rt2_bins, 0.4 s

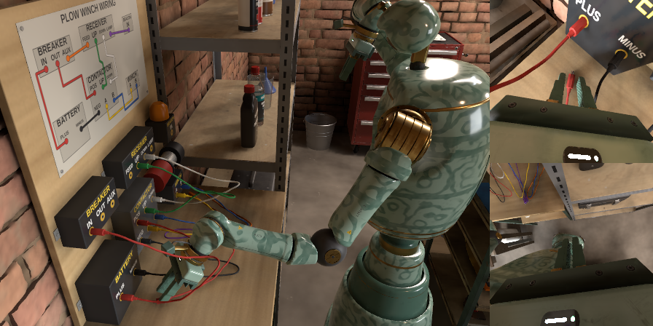R 264 -105 418, 32 12 -94, 35 -94 0, 6. L 525 581 31, 45 45 -77, 71 -71 0, 23. Base. Camera 64 1118 794, 35 -79 -50, -92 -40 0

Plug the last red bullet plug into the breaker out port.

0 128 128 128 128 128 128 236 129 129 116 128 128 128 201 128 128 128
